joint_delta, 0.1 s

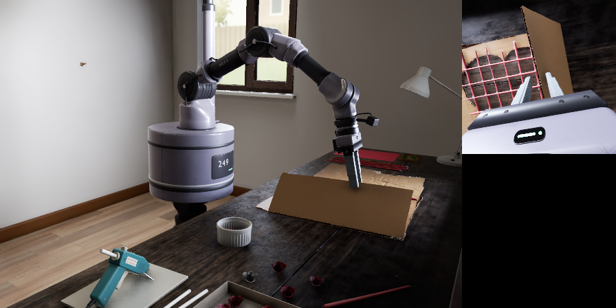R joints 6 58 68 -11 48 -24, 678 -63 872, 24 -1 -97, 7 -100 2, 36. Torso joints 124. Camera 991 -1205 1200, -54 81 -22, 83 56 1

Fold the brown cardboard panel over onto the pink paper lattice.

R456525496399487613500
